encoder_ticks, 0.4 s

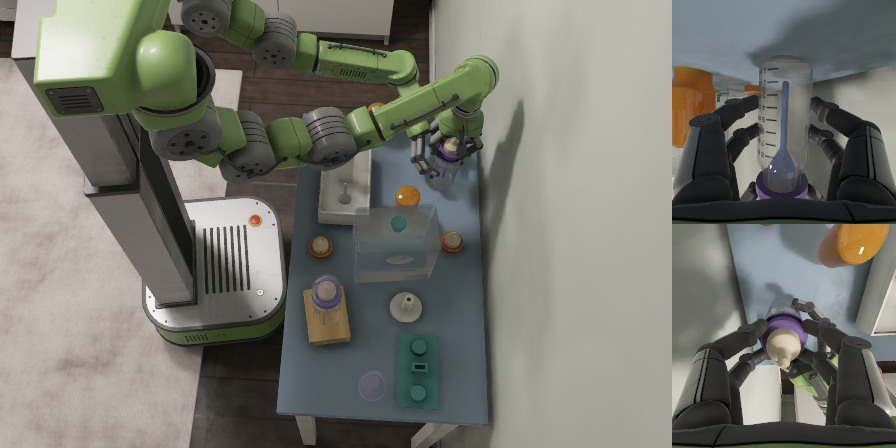R joints -13 32 29 49 127 139 -30, 654 -75 154, 0 1 -100, -98 19 0, 35, tips 21 -24 145, 18 27 147, -18 23 145, -18 -27 146. L joints -8 11 29 39 86 -68 -160, 653 -73 62, 34 -84 -43, 93 38 -1, 52, tips 18 35 146, 18 -33 146, -18 -33 146, -18 33 146. Torso joints 757. Base. Camera 285 -808 1407, 6 41 -91, 99 -12 1
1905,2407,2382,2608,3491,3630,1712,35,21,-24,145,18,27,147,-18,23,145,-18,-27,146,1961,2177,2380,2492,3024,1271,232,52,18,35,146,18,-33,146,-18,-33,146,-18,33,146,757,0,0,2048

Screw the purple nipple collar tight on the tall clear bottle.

1906,2431,2304,2673,3465,3654,2279,20,18,3,133,18,-16,124,-18,-15,126,-18,16,124,1962,2179,2380,2491,3023,1270,231,37,18,14,141,18,-6,138,-18,-6,138,-18,5,138,757,0,0,2048
